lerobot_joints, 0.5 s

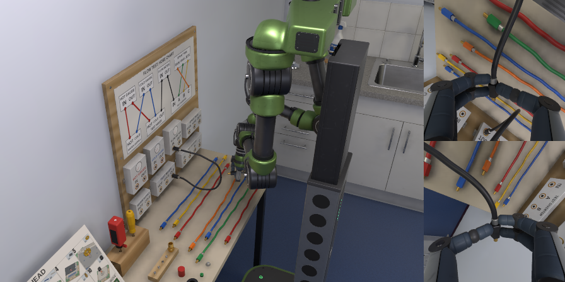R joints 13 -28 126 -20 -97 -51, 329 -290 1016, 46 9 -88, 67 62 41, 7, tips 0 -10 126, 12 13 131, -12 14 132. L joints -61 -4 95 -10 -109 -1, 295 -83 941, 31 -24 -92, -39 85 -36, 7, tips 0 10 125, 12 -13 131, -12 -14 132. Torso joints 841. Base. Camera -260 1354 2106, 36 -76 -54, -91 -42 -1
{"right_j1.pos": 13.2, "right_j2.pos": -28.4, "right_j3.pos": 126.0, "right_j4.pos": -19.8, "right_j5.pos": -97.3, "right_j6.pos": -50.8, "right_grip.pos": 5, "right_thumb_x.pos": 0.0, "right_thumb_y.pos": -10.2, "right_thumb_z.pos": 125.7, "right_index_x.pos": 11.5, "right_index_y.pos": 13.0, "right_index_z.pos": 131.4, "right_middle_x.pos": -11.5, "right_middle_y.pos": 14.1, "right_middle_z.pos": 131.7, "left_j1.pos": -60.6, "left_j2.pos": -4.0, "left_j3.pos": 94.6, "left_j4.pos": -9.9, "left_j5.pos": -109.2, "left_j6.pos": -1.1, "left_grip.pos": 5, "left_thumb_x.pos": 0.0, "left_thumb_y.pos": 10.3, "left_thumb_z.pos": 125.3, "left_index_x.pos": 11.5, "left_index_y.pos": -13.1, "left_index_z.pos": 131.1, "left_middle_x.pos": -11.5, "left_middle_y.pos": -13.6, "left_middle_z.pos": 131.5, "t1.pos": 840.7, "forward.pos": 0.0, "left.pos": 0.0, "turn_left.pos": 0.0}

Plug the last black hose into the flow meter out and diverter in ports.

{"right_j1.pos": 7.7, "right_j2.pos": -30.5, "right_j3.pos": 129.0, "right_j4.pos": -19.2, "right_j5.pos": -94.2, "right_j6.pos": -56.7, "right_grip.pos": 0, "right_thumb_x.pos": 0.0, "right_thumb_y.pos": 0.2, "right_thumb_z.pos": 120.1, "right_index_x.pos": 11.5, "right_index_y.pos": 0.2, "right_index_z.pos": 124.1, "right_middle_x.pos": -11.5, "right_middle_y.pos": 1.3, "right_middle_z.pos": 124.3, "left_j1.pos": -50.9, "left_j2.pos": 14.9, "left_j3.pos": 69.8, "left_j4.pos": -21.4, "left_j5.pos": -103.0, "left_j6.pos": -27.0, "left_grip.pos": 0, "left_thumb_x.pos": 0.0, "left_thumb_y.pos": -4.6, "left_thumb_z.pos": 115.3, "left_index_x.pos": 11.5, "left_index_y.pos": 3.6, "left_index_z.pos": 120.9, "left_middle_x.pos": -11.5, "left_middle_y.pos": 4.3, "left_middle_z.pos": 120.3, "t1.pos": 840.7, "forward.pos": -0.1, "left.pos": 0.0, "turn_left.pos": 0.0}
